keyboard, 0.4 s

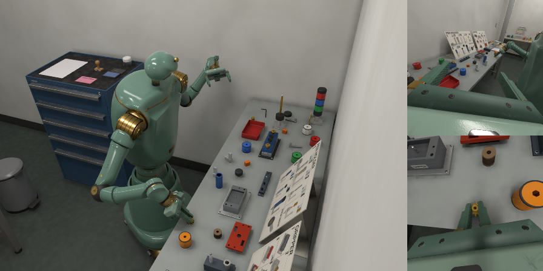R -104 1131 954, 63 77 -9, -15 0 -99, 15. L 58 895 1747, 17 9 -98, -98 14 -15, 110. Base. Camera 1157, -2 59 81, 100 4 0

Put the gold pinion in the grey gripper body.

R> r23 x15
